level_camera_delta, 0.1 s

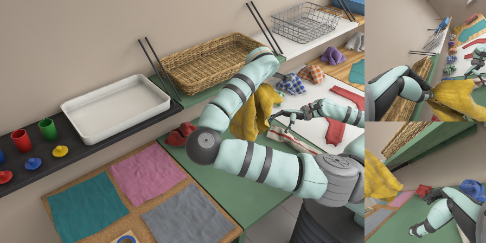R 362 881 993, -67 38 -64, -70 -2 72, 65, tips 12 1 105, 18 78 105, 4 78 106. L 233 591 895, 5 97 26, -16 26 -95, 0, tips 12 -29 105, 16 -40 105, 5 -41 106. Base. Camera 1028, -3 65 76, 100 4 0

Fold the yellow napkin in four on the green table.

R482501493488504512500i500500500m500500500 L500494500t503479492i500513494m499507496 B500500500
